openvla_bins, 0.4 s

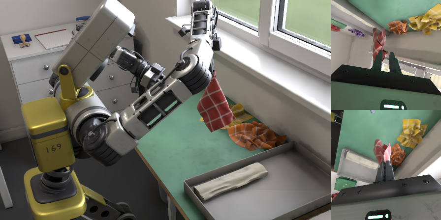R 152 -137 1321, 18 82 55, 32 -57 75, 2. L 38 -76 1427, 86 50 -4, 33 -49 81, 19. Base. Camera 875, -5 -86 -50

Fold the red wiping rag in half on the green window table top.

128 128 128 128 128 128 0 146 130 125 123 133 110 40 128 128 128
